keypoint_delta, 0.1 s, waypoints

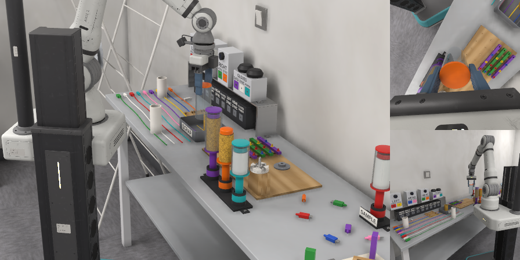R 29 641 2010, 0 100 0, 49 0 87, 52. Base. Camera 919, 0 36 93, 100 0 0

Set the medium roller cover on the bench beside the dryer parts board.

R495578509503500506500499497 B500500500
